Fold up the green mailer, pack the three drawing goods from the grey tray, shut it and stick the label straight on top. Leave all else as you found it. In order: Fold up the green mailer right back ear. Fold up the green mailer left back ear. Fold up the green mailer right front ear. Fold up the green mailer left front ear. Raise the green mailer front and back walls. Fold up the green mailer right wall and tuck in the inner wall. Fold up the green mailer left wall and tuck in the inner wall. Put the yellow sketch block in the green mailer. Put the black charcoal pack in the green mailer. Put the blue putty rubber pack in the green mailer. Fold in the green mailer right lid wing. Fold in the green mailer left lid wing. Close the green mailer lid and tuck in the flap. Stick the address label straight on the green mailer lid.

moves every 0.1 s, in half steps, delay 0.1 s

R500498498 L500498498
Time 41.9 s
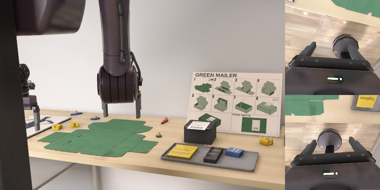C512 R479579536500600500596500473110e484534446 L382594559500600500596500472110e376534469

B502501500
B508504499
B515508497
B523513495
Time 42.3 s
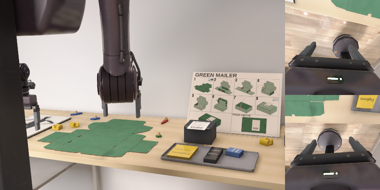C512 R478578539500600500596500472110e483534450 L382593562500600500596500472110e376534473

B530517494
B536519493
B540522492
B545524491
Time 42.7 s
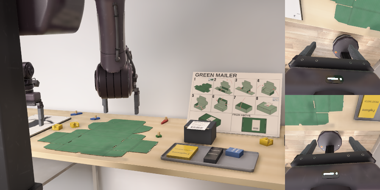C512 R476579556500600500595500470110e479534466 L381594582500600500595500470110e372534492

B548526491
B550527491
B551528490
B551528490
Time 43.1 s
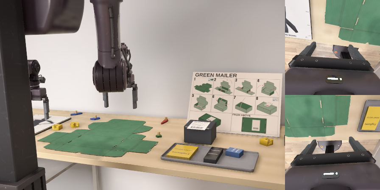C512 R475579579500600500594500467110e475534489 L380594607500600500594500467110e369534518

B550527490
B548526491
B545524491
B540522492
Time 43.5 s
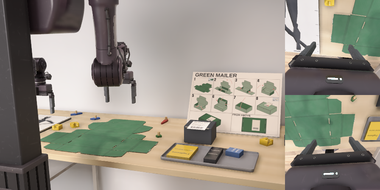C512 R473579602500600500593500464110e471534511 L380594633500600500593500464110e366534543

B535519493
B529515495
B522512496
B514508497
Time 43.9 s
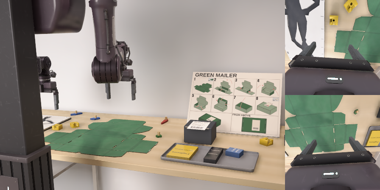C512 R473579616500600500593500463110e469534525 L380594649500600500593500463110e365534558

B507504498
hold
hold
R502500498
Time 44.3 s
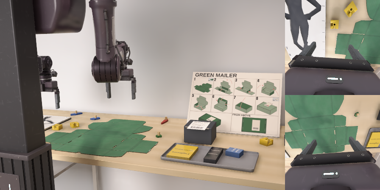C512 R473578617500600500593500463110e469534526 L380594650500600500593500462110e364534561

hold
hold
hold
hold
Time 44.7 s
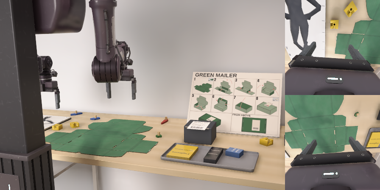C512 R473579617500600500593500463110e469534527 L380594650500600500593500462110e365534561

hold
hold
hold
R500504498 L500504498
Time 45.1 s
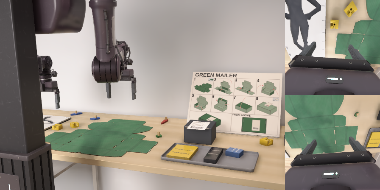C512 R473579617500600500593500463110e469534527 L380594650500600500593500462110e365534561

R500518500e501518504 L500518500e501518504
R500536498e501536504 L500534500e501536504
R502544498e498542502 L502542498e501544504
R502540498e498540502 L502540498e499540504
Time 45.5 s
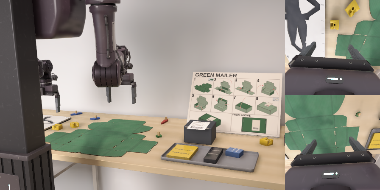C512 R473586617500600500593500463110e469540527 L380601650500600500593500462110e364540561

R500530498e499540504 L500532498e500540502
R500514498e501524504 L499514496e500524502
hold
L500498498
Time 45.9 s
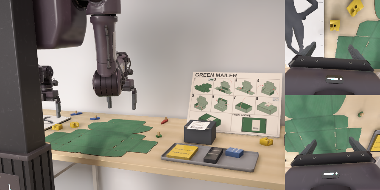C512 R473590617500600500593500463110e469546527 L380605650500600500593500462110e365546561

hold
hold
hold
E489492
E471480
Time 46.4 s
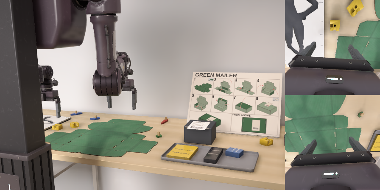C512 R473590617500600500593500463110e469545527 L380605650500600500593500462110e365546561

E458471
E463473
hold
hold
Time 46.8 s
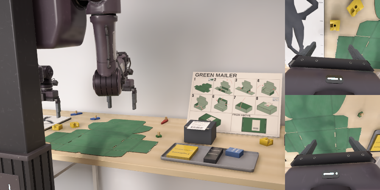C512 R473590617500600500593500463110e469545527 L380605650500600500593500462110e365546561

hold
hold
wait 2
R503504497500500500460 L506498498500500500460
R520526496504500499460 L535500497504500499460
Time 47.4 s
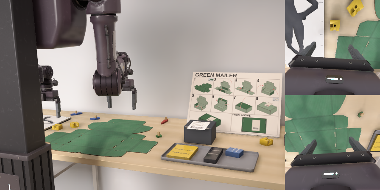C512 R473590617500600500593500463110e469545527 L381605650500600500593500462110e365546561

R541552494506500498460 L568504496507500497460
R557574492506500500500 L593514495507500495460
R566584493508500503500 L603526493502500495460
R561580495506500509460 L590540494494500491460
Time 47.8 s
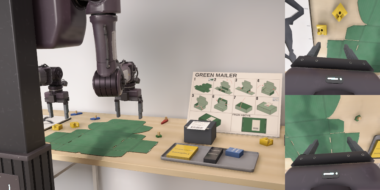C512 R485606616500600504593502463083e469546525 L399609649503600503593498462064e366546563

R550570495501500513460 L570548498492500490472
R535552497500500511466 L552542496492502490500
R523534497499500509500 L533530497493502494500
R509516496 L516514496497500497500
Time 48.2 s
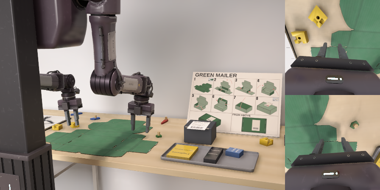C512 R494618616491599504592510463044e467545531 L412618649509600497592491462036e373545568

hold
hold
L499498498
hold
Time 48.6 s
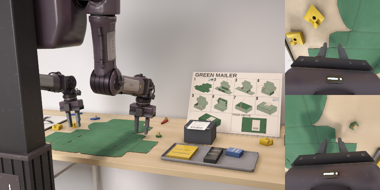C512 R494619615491599504592510463036e467545531 L412619649509600497592490463036e374545569

hold
R501520502 L502520499
R501538504 L504538500
R500532504 L504532500
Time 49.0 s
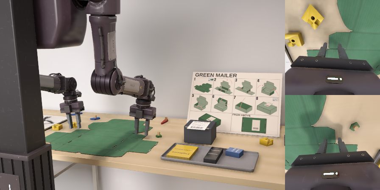C512 R494623616491599504592510462036e468545532 L413623649509600496592490463036e374545570

R494516502 L506518498
R484508504 L511508491
R475506508 L521508487
R475496508500498500500 L521508487
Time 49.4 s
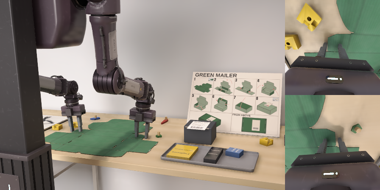C512 R493625617492600503592509462037e469545533 L414625649508600497592492463038e374544571

R483482505499500496500
R480464508503500492500
R471456509510498492500 L510508492
R462454513517498493500 L508508493
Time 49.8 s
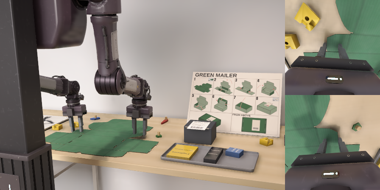C512 R491618618500600505592502462038e470545529 L415625649507600498593493463038e374545571

R453458517520500496500
R444470521523500499500 L507508495
R434484524525500503500 L505508496
R423502529524500512500 L505508496
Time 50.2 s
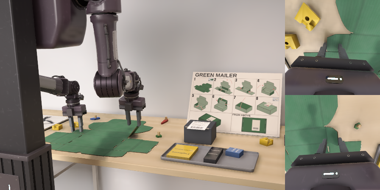C512 R484608621505598521592504461038e471545521 L415625649507600498593492463037e374544572

R419524529523498521500 L505508496
R425556528521498524500 L503508497
R447586519514500524500
R483600505506502521500
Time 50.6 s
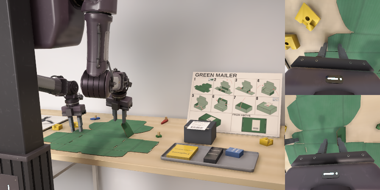C512 R468615626493594534591520463036e459545520 L414625649509600497592490462036e374545572

R487556510507500519500
R493512499499498507500
R496482495488496496500
R511466496484496492500 L501508497
